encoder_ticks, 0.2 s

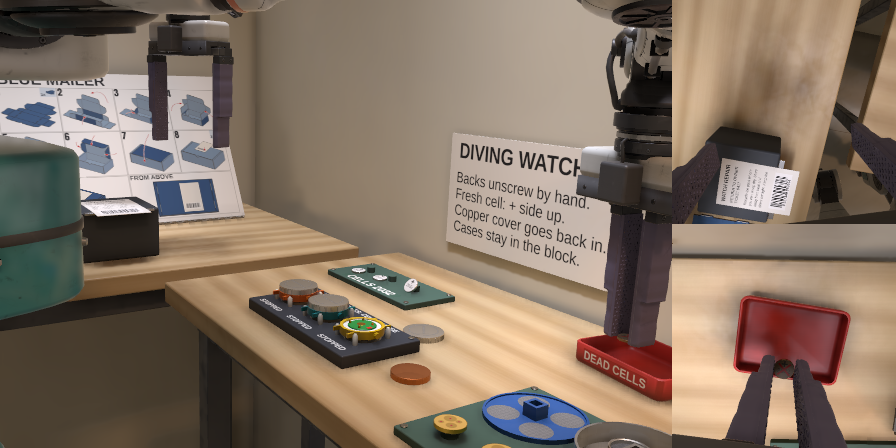R joints 95 63 -104 81 -86 81 -135, 497 -435 50, 0 0 -100, -45 -89 0, 19. L joints 101 40 -91 82 98 -98 43, 526 234 180, 0 0 -100, 0 -100 0, 128. Torso joints 342. Base. Camera -191 -619 277, 77 61 -20, 62 -78 3
3125,2763,869,2972,1068,2968,507,19,3202,2498,1016,2986,3163,937,2542,128,342,0,0,2048

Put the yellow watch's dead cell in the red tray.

3120,2761,869,2965,1063,2961,507,18,3202,2498,1016,2985,3163,936,2542,128,342,0,0,2048
